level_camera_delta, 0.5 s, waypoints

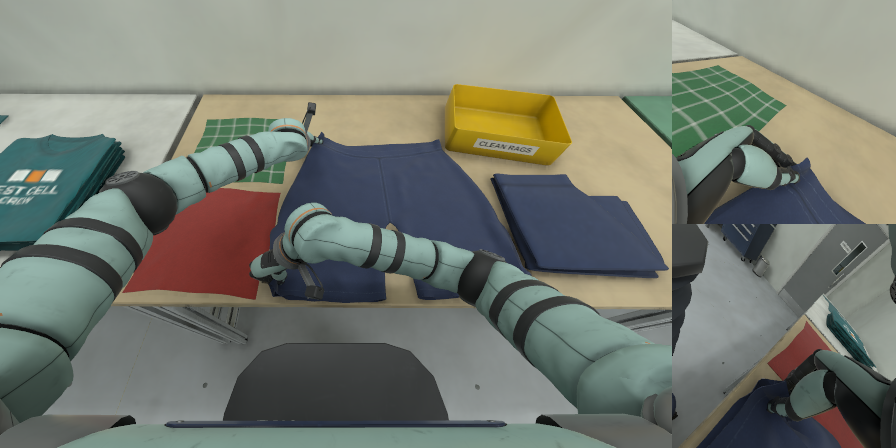R -128 512 184, 0 100 0, -100 0 0, 0, tips 12 29 105, 16 40 105, 4 41 106. L -51 485 584, 67 58 47, 72 -34 -60, 0, tips 14 -34 105, 19 -43 106, 3 -40 105. Base. Head 0 52. Camera 529, 0 84 54, 100 0 0

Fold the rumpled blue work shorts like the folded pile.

R501501502t505537480i498477487m501486492 L500500500t504464480i496525486m502511493 B500500500 E500499
